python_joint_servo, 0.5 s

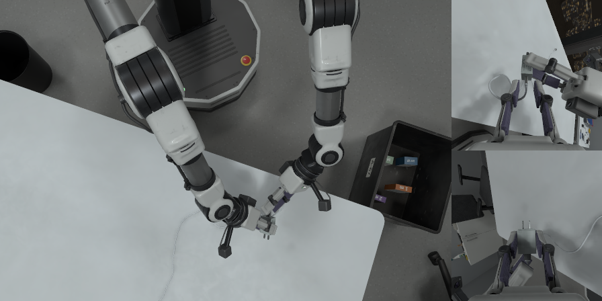R joints 108 -3 68 82 -23 -26, 780 -137 111, 53 40 -75, -50 -57 -65, 33. L joints 101 -19 55 90 -38 125, 742 -99 121, 35 -73 -59, -18 -67 72, 28. Torso joints 639. Camera 663 -208 1108, -11 7 -99, 44 90 1
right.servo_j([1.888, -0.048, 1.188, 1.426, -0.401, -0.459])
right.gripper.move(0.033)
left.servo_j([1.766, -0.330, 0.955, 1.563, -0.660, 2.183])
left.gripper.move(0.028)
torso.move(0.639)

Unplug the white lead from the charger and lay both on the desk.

right.servo_j([1.888, -0.048, 1.188, 1.425, -0.402, -0.458])
right.gripper.move(0.000)
left.servo_j([1.747, -0.335, 0.926, 1.547, -0.647, 2.207])
